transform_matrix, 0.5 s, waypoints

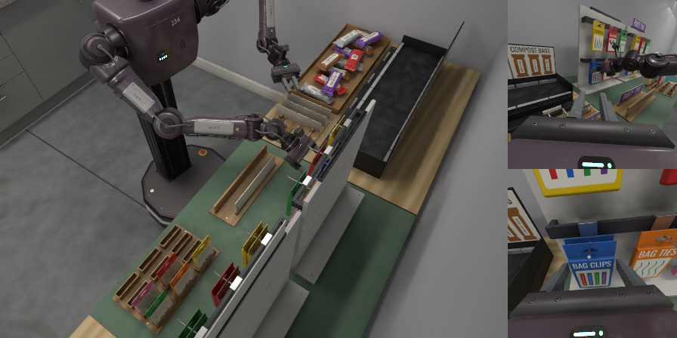R 736 117 140, 89 17 -42, 18 -98 0, 89. L 434 326 179, 87 -50 -6, -50 -87 0, 26. Base. Camera 1084 -567 1153, -41 42 -81, 72 69 0
right matrix: 0.416 0.183 0.891 0.736 0.074 -0.983 0.168 0.117 0.906 -0.004 -0.422 0.140; gripper: 0.089
left matrix: 0.049 -0.499 0.865 0.434 -0.032 -0.866 -0.498 0.326 0.998 -0.003 -0.059 0.179; gripper: 0.026
base: 0.000 0.000 0.000

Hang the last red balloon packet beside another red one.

right matrix: 0.415 0.184 0.891 0.718 0.073 -0.983 0.168 0.108 0.907 -0.004 -0.421 0.147; gripper: 0.090
left matrix: 0.049 -0.499 0.865 0.434 -0.033 -0.866 -0.498 0.326 0.998 -0.004 -0.059 0.179
